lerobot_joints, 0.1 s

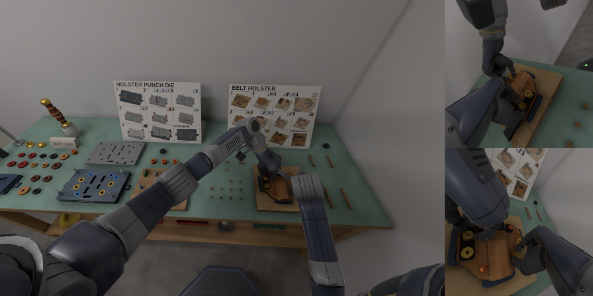R joints 67 7 -74 115 -18 -89 40, 434 -258 47, 0 0 -100, 80 -60 0, 3, tips 16 35 123, 16 61 124, 7 44 63, -10 42 57, -22 41 51. L joints -19 62 -39 33 71 -83 -82, 488 -156 51, 0 -1 -100, 48 88 -1, 4, tips 13 -35 124, 15 -63 125, 7 -45 63, -10 -43 56, -22 -42 51. Torso joints 601. Base. Head 3 48. Camera 114 3 640, 67 4 -75, 5 -100 0
{"right_j1.pos": 67.5, "right_j2.pos": 7.5, "right_j3.pos": -73.7, "right_j4.pos": 114.9, "right_j5.pos": -17.7, "right_j6.pos": -88.9, "right_j7.pos": 40.4, "right_grip.pos": 3, "right_thumb_x.pos": 16.4, "right_thumb_y.pos": 34.7, "right_thumb_z.pos": 123.4, "right_index_x.pos": 15.8, "right_index_y.pos": 61.2, "right_index_z.pos": 124.4, "right_middle_x.pos": 6.6, "right_middle_y.pos": 44.2, "right_middle_z.pos": 63.1, "right_ring_x.pos": -9.6, "right_ring_y.pos": 41.7, "right_ring_z.pos": 56.5, "right_little_x.pos": -22.0, "right_little_y.pos": 41.1, "right_little_z.pos": 51.4, "left_j1.pos": -19.1, "left_j2.pos": 62.3, "left_j3.pos": -39.3, "left_j4.pos": 33.2, "left_j5.pos": 71.0, "left_j6.pos": -82.8, "left_j7.pos": -82.2, "left_grip.pos": 4, "left_thumb_x.pos": 13.4, "left_thumb_y.pos": -35.1, "left_thumb_z.pos": 123.6, "left_index_x.pos": 15.3, "left_index_y.pos": -62.6, "left_index_z.pos": 125.0, "left_middle_x.pos": 6.6, "left_middle_y.pos": -44.8, "left_middle_z.pos": 62.6, "left_ring_x.pos": -10.1, "left_ring_y.pos": -42.6, "left_ring_z.pos": 55.9, "left_little_x.pos": -21.8, "left_little_y.pos": -41.8, "left_little_z.pos": 50.8, "t1.pos": 600.6, "forward.pos": 0.0, "left.pos": 0.0, "turn_left.pos": 0.0, "pan.pos": 3.0, "tilt.pos": 48.0}

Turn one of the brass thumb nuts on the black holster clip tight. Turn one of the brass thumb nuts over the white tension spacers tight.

{"right_j1.pos": 76.8, "right_j2.pos": 1.3, "right_j3.pos": -73.1, "right_j4.pos": 116.6, "right_j5.pos": -9.9, "right_j6.pos": -81.8, "right_j7.pos": 17.3, "right_grip.pos": 5, "right_thumb_x.pos": 16.2, "right_thumb_y.pos": 33.9, "right_thumb_z.pos": 123.3, "right_index_x.pos": 15.9, "right_index_y.pos": 62.1, "right_index_z.pos": 124.3, "right_middle_x.pos": 6.6, "right_middle_y.pos": 43.7, "right_middle_z.pos": 63.1, "right_ring_x.pos": -9.2, "right_ring_y.pos": 41.3, "right_ring_z.pos": 57.0, "right_little_x.pos": -21.4, "right_little_y.pos": 41.3, "right_little_z.pos": 51.5, "left_j1.pos": -14.7, "left_j2.pos": 56.5, "left_j3.pos": -40.8, "left_j4.pos": 45.7, "left_j5.pos": 66.3, "left_j6.pos": -77.0, "left_j7.pos": -65.5, "left_grip.pos": 6, "left_thumb_x.pos": 13.6, "left_thumb_y.pos": -34.2, "left_thumb_z.pos": 123.4, "left_index_x.pos": 15.3, "left_index_y.pos": -64.5, "left_index_z.pos": 125.0, "left_middle_x.pos": 6.5, "left_middle_y.pos": -44.6, "left_middle_z.pos": 63.3, "left_ring_x.pos": -10.1, "left_ring_y.pos": -41.6, "left_ring_z.pos": 56.0, "left_little_x.pos": -21.4, "left_little_y.pos": -41.6, "left_little_z.pos": 51.2, "t1.pos": 601.1, "forward.pos": 0.0, "left.pos": -0.1, "turn_left.pos": 0.0, "pan.pos": 3.1, "tilt.pos": 48.0}
